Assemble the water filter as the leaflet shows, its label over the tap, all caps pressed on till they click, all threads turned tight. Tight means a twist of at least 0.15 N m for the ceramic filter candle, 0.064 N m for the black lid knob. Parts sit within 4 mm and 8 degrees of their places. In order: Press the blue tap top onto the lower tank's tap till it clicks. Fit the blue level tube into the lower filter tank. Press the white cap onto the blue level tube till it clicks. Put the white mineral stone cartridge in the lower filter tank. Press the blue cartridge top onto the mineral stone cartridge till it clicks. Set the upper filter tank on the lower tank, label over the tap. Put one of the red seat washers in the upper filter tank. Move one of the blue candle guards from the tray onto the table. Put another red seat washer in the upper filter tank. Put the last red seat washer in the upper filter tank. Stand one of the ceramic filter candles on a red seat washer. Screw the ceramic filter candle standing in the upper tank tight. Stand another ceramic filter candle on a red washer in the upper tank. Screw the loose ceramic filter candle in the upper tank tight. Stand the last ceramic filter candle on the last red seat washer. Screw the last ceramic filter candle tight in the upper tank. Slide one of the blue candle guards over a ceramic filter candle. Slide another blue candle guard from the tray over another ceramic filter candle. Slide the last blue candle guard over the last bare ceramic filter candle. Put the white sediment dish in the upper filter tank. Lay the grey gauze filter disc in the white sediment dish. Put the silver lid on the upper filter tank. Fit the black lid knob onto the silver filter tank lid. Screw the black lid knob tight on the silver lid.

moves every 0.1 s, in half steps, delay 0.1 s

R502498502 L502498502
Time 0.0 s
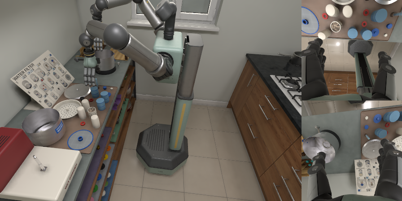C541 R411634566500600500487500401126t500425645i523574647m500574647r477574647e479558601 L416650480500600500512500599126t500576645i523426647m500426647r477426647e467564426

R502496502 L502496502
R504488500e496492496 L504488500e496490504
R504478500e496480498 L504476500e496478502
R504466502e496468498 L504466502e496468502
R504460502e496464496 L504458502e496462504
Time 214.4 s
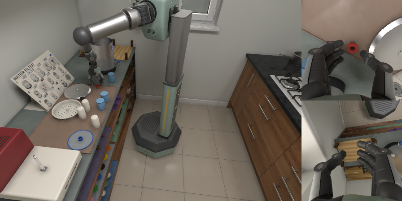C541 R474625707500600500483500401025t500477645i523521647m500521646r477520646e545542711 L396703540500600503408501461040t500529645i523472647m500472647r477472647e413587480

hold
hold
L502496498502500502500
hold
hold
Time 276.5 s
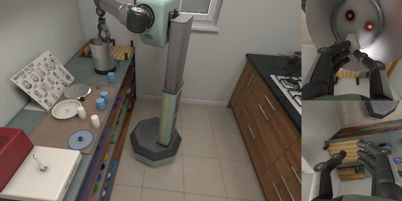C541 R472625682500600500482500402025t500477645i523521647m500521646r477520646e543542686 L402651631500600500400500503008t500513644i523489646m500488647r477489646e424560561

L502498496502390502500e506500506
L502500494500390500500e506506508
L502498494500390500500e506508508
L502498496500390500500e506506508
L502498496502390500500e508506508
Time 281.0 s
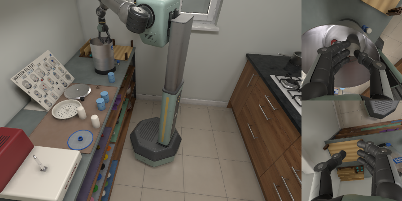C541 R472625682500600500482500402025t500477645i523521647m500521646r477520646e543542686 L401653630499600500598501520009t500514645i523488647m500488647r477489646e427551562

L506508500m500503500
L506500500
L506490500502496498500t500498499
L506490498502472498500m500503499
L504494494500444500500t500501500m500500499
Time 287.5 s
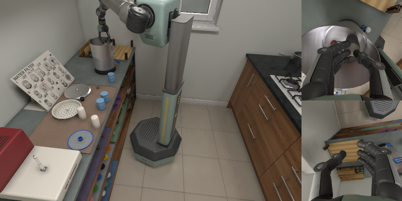C541 R472625682500600500482500402025t500477645i523521647m500521646r477520646e543542686 L401653630499600500599501516006t500513645i523488647m500490646r477488647e426551562

L502496500
L502490498500492500500m500492503
L502490496500466500500m500494502
L504494496500438500500m500502499
L504496494500410500500m500505498
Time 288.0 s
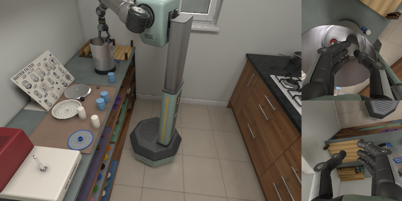C541 R471625683500600500482500402025t500477645i523521647m500521646r477520646e543542687 L401652631500600500594500533014t500514645i523488647m500483649r477488647e426551562

L502498494502394500500
L502500494502388500500m500504499
L502500494500384500500m500502499
L502500496500384500500
L504500496500386500500
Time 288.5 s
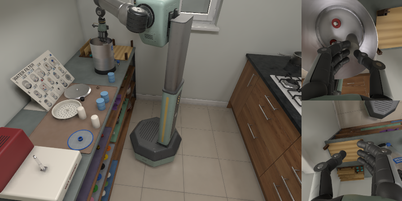C541 R471625682500600500482500402025t500477645i523521647m500521646r477520646e543542686 L401652631500600500520500598008t500514645i523488647m500488647r477488647e424558561

L504498494500388500500e506518508
L504498494500384502500e506512508
L502498494500384502500e511506509
L502498496500384500500e509502510
L504498496500386500500e506502508
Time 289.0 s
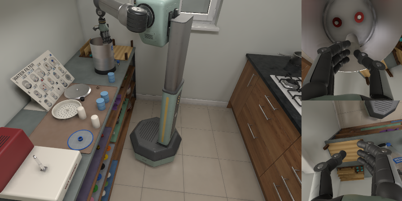C541 R472625682500600500482500402025t500477645i523521647m500521646r477520646e543542686 L401652630500600500423500563008t500514645i523488647m500489646r477488647e423561561

L504498496500386500500e506504508
L502500496500386502500e506504508
L502500496500384502500e506504508
L504498496502386500500e506506506
L502496496502386500500e506502506
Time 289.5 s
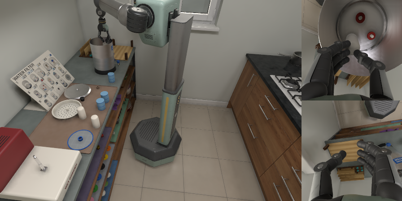C541 R472625682500600500482500402025t500477645i523521647m500521646r477520646e543542686 L402652631500600500408500461008t500514645i523488647m500489646r477488647e424561561

L502498496500384500500e509504510
L502498496500390500500e509508510
L502498496500410502500
L504502494500432502500
L504506494500466500500
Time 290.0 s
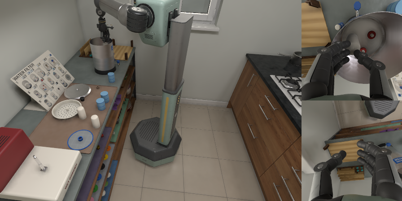C541 R472625682500600500482500402025t500477645i523521647m500521646r477520646e543542686 L402652631499600500480500402008t500514645i523488647m500489646r477488647e424562562

L502508496
L502510496
L504510496500508500500
L504508496500534500500
L504508496500566500500t500499500i500497501
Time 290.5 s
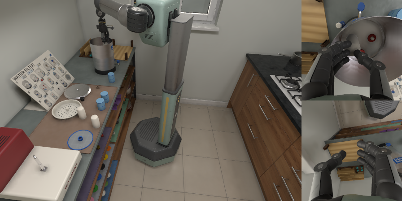C541 R472625682500600500482500402025t500477645i523521647m500521646r477520646e543542687 L401653631500600500484500401007t500514645i523490646m500489646r477488647e424564562

L504508496500594500500m500499501
L502508496500610500500i500499500e506478504
L502508496500616500500e510474505
L502508496498616500500i500501500m500499502
L502508496498618500500m500499502
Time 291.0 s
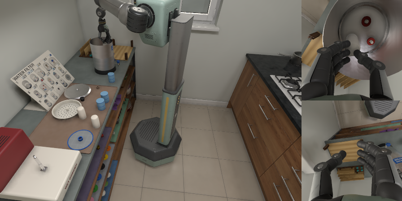C541 R472625682500600500482500402025t500477645i523521647m500521646r477520646e543542687 L402653631500600500411500454007t500513645i523488647m500489646r477490646e424558561

L502508496500616500500
L504508494498614500500m500498502r500497501e506494504
L502508494498614500500e506508508
L502508494498614500500m500497502e504508506
L500508494500612500500e502512506
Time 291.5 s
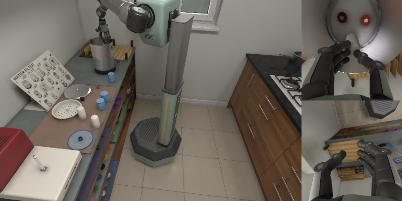C541 R472625682500600500482500402025t500477645i523521647m500521646r477520646e543542687 L402653631500600500417500557006t500513645i523489647m500490646r477488647e426553562

L500508494500612500500e502506504
L500508494500612500500m500496503e504506506
L498508496500612500500e502514506
L498508496500610500500e502508504
L498510496500612500500m500496502e504508506
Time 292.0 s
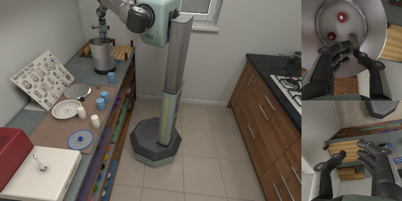C541 R472624682500600500482500402025t500477645i523521647m500521646r477520646e543542686 L402653630500600500507500600006t500513645i523489647m500489647r477488647e426553562

L498510496500612500500e504508506
L498510498500612500500e502508504
L498508500500612500500m500495503e506500506
L500508500500602500500e506500506
L500508498500586500500e504502504
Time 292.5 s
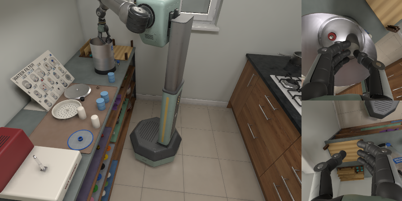C541 R472624682500600500482500402025t500477645i523521647m500521646r477520646e543542686 L402654630499600499589501545006t500513645i523489647m500490646r477488647e427552562

L502508498502558498500m500494503
Lm500493503
L502508500500506500500
L502508500
Lm500492504
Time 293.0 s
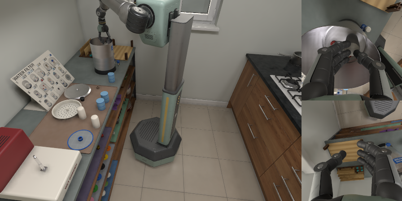C541 R472624682500600500482500402025t500477645i523521647m500521646r477520646e543542686 L401654630499600500599501513005t500513645i523489647m500490646r477488647e427551562

L502500498
L502486498m500491504r500501500
L500474498500488498500t500504500i500496500m500488503r500497500
L500466496498464498500t500507500i500493500m500492499r500493500
L502470494494436498500t500510500i500490500m500495497r500490500
